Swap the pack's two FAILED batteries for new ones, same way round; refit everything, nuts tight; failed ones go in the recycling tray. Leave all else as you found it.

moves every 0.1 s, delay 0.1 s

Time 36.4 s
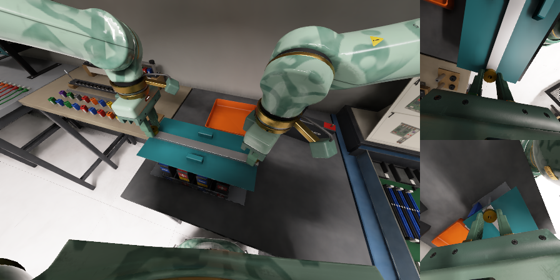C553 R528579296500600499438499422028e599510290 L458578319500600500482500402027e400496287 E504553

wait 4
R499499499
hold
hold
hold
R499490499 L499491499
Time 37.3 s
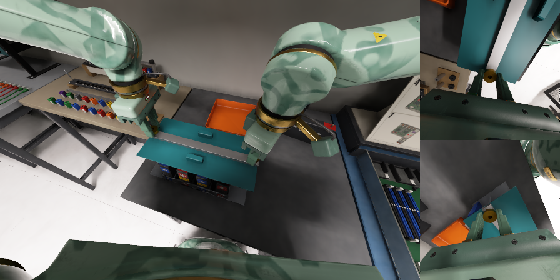C553 R528578296500600499438499422028e599510290 L458578319500600500482500402027e400495287 E504553

R499482502500501500500 L501484502500502500500
R500486512500505500500 L507488510501506500500
R500497521500509500500 L514499518500510500500
R501512527500511500500 L517512522500512500500
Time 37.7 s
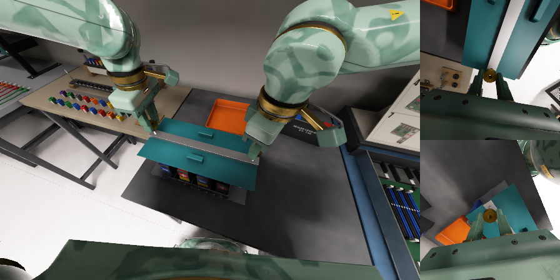C553 R528573299500600500435499424028e599508289 L459573321500600500478500402027e401494287 E504553

R500523526500511500500 L516521520500511500500
R499523518501508500500 L511520513500508500500
R499517510501504500500 L506515507501505499500
R500509504501502500500 L503508503
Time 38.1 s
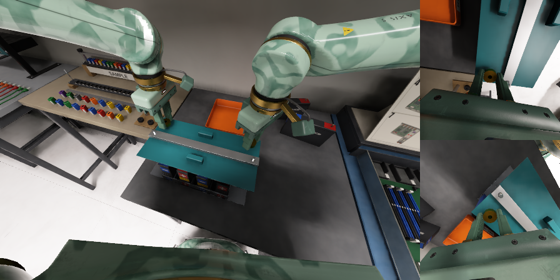C553 R528580308500600499425499434028e597512292 L465580329499600499464499407027e408499295 E504553

hold
L501502500500500500500
hold
hold
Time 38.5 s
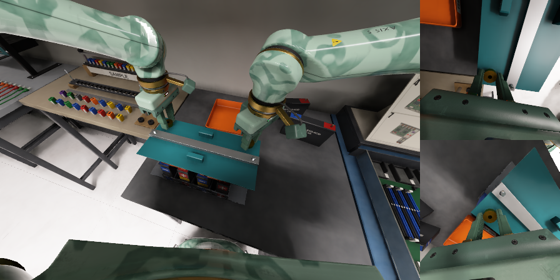C553 R528583310500600500424500436028e597514293 L466582330500600500462500407027e409501296 E504553

L500502499
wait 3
R501500500500500500513 L500502499500500500515
hold
R500499500
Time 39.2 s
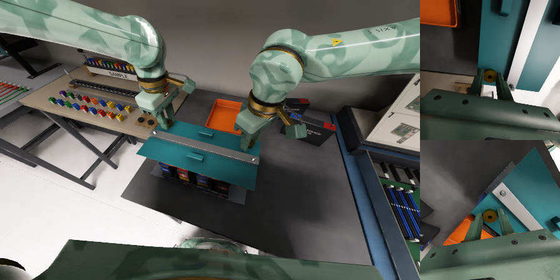C553 R528583310500600500424500435041e597514293 L466582330500600500462500407038e409501296 E504553

hold
hold
hold
R500496500 L500495500
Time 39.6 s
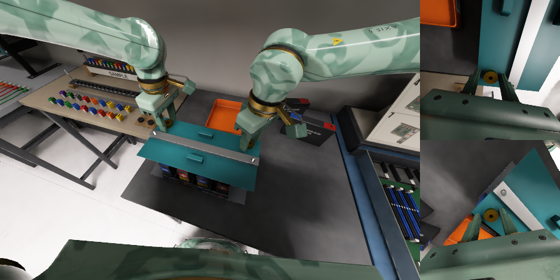C553 R528583310500600500424500435041e597513293 L466582330500600500462500407042e409501296 E504553

R500489499 L500486500
R503479502500504500500 L501473499500502500500
R508469506500512500500 L502459498500507500500
R514469511500521500492 L505460495500517500500
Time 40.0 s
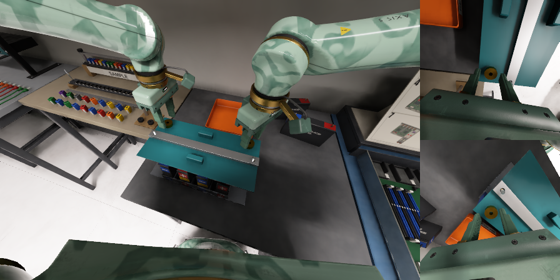C553 R528578310500600500422500437041e597511291 L466577330500600500461500408042e408498294 E504553

R519478516500529500500 L508474492500528500500
R522489519500532500500 L510489491500535501500
R523495520500533500500 L512497491499538501500
R522497520500533500500 L512500490499538500500
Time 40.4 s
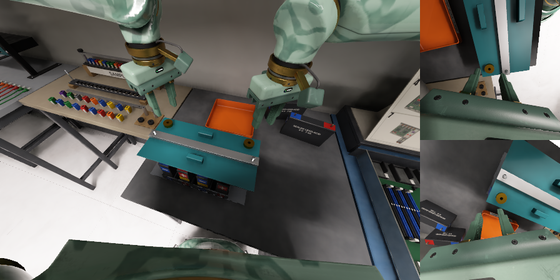C553 R536569317500600500404500471033e602508287 L469565327500600501430500428042e408496293 E504553

R522498519500533500500 L512503489500538499500
R519499516500529499500 L511504490500538500540
R513499511500521499500 L511505490500538500540
R508499507501512500500 L511506490500538500540
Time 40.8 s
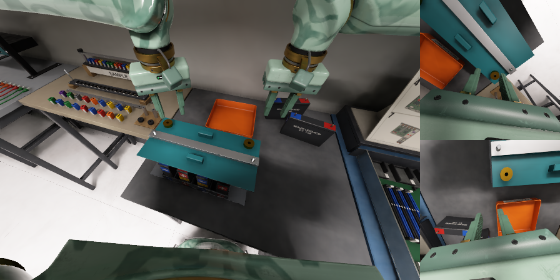C553 R545568325500600500402500519033e605509285 L474566323500600501403500478044e409501296 E504553

R503499503501505500500 L511506490500538500535
L511505490499538500500
R500500499 L512505489499538500500
R500500499 L512505489500538500500
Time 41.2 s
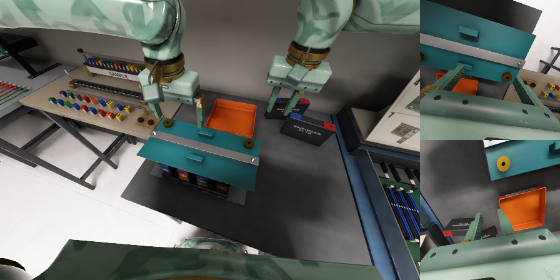C553 R547568327500600500404500530033e606509285 L479568319500600500406499534110e410506300 E504553

L511505490500537500500
L511505490500538500500
L511506490500538499500e508519509
L511506490500538500500e508519509
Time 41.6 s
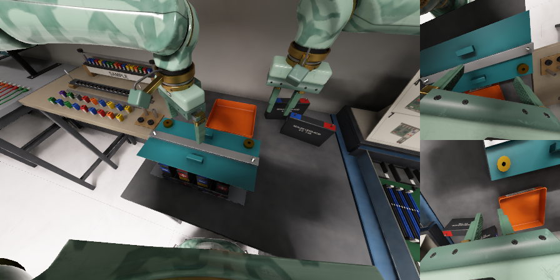C553 R547568327500600500404500529033e606509285 L484571315500600500439499579110e413513304 E504553

L511505490500537500500e510517508
L512505489500537500500e511518508
L512506489500537500500
L510505491500533500500
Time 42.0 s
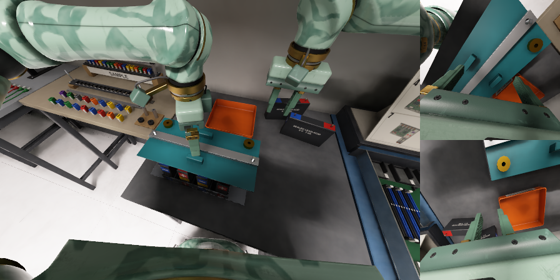C553 R547568327500600500404500529033e606509285 L489573311500600500491500600110e417521308 E504553

L507503494500525500500
L504501496500515500500
L502500498
L500500499500501500500
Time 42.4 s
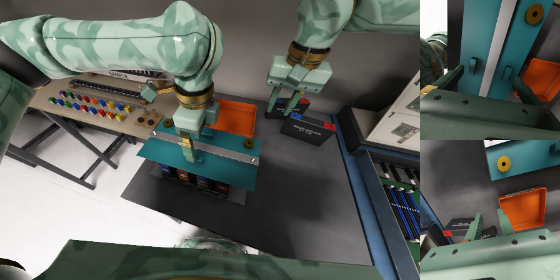C553 R547568327500600500404500529033e606509285 L492575308500600500529500596110e421525310 E504553

hold
hold
hold
L500507500
L500514500
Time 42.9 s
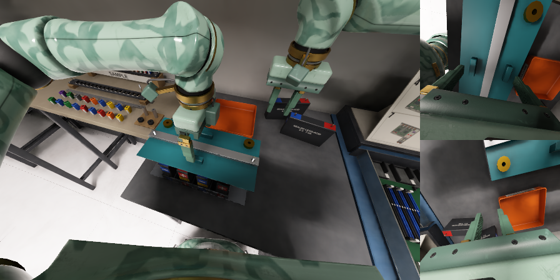C553 R547568327500600500404500529033e606509285 L492575308500600500530500595110e421526310 E504553

L500517499
L500515499
L500510499
hold
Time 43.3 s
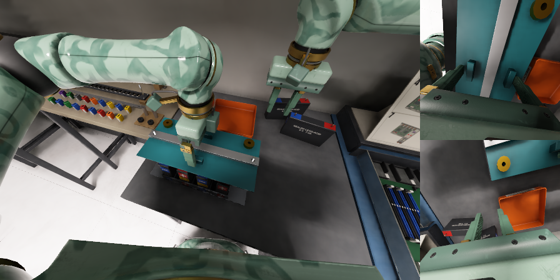C553 R547568327500600500404500529033e606509285 L492581308500600500530500595110e421530310 E504553

hold
L500499500500500499460
L500499500500500499460
L500500499500500500460
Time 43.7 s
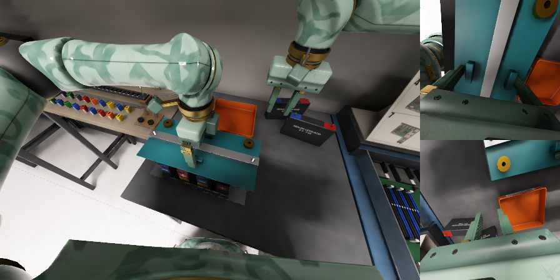C553 R547568327500600500404500529033e606509285 L492582308500600500530500595101e421531310 E504553

L500500499500500500490
L500500499500500500490
L500500499500500500490
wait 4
L500494499
L500487499
L500474499
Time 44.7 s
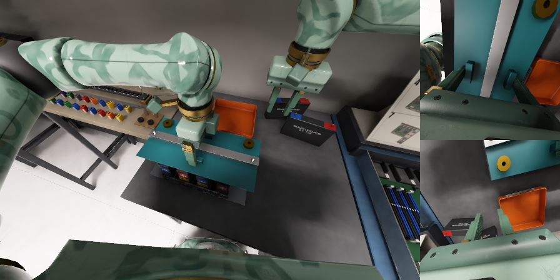C553 R547568327500600500404500529033e606509285 L492582308500600500530500595099e421530310 E504553

L499463500e500475496
L498454500e499470494
R499498499500501500500 L494451501
R497492497500503500500 L482457503501500501500
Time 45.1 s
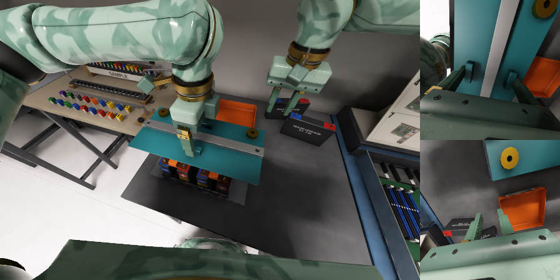C553 R547568327500600500404500529033e606509285 L492568308500600500530500595099e421521309 E504553

R492486492500508500500 L470467505
R480489482500519500500 L459482506
R469496473500531500500 L453495507
R463505469499537500500 L451503508500499500500
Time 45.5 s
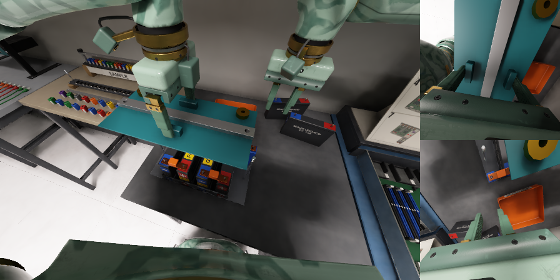C553 R543564324500600500410500543033e604507285 L481555310500600500530500595099e410512303 E504553

R463512468499538500500 L451505508
R463516467500538500500 L451505508e460516478
R464518467500538501500 L451505508
R463520467500538501500 L451505508
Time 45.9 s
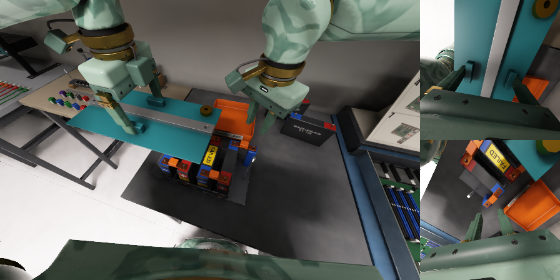C553 R527568310501600500445500584033e597509291 L460557313501600500530500595099e392518294 E504553

R463519468500538501500 L451505508
R463519468500538501500 L451505507
R465519469500536501500 L451505507
R473515475499529501500 L451505508
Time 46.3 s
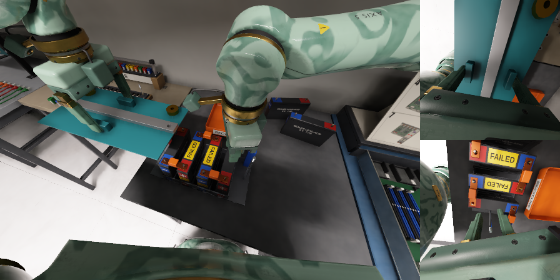C553 R511576296500600500498500600033e583515299 L439559316501600500530500595099e379524281 E504553

R481510482499521500500 L451505508
R491504491500510500500 L452505508
L452505508
L456504507
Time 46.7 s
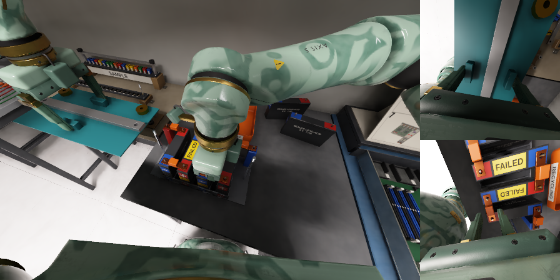C553 R503581288501600500529500596033e573520303 L418562319501600500530500595099e371530270 E504553

L461503506
L472502504
L483500502
L492499501
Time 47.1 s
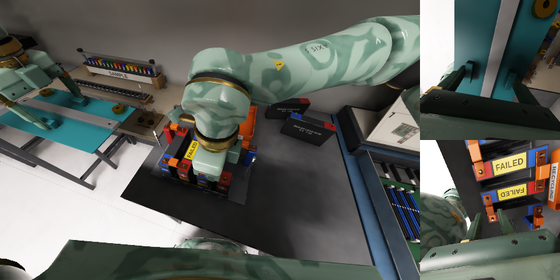C553 R503581288500600500529500596033e574520303 L402565321501600500530500595099e367532262 E504553

R501500500500501500500
L500498499
hold
R500499499
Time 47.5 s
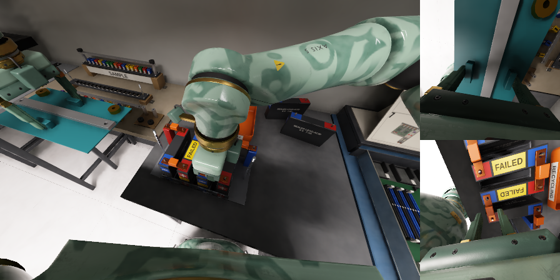C553 R503581288500600500530500595033e573520303 L400565321501600500530500595099e367533262 E504553

hold
hold
R501499498 L501497499
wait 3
R500507499
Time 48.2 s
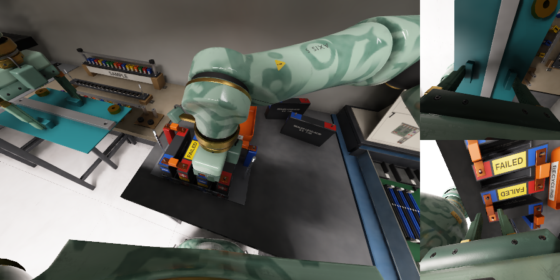C553 R503581288500600500530500595033e573520303 L400565321501600500530500595099e367533262 E504553

R500515499
R500518500
R500517500
R500510499
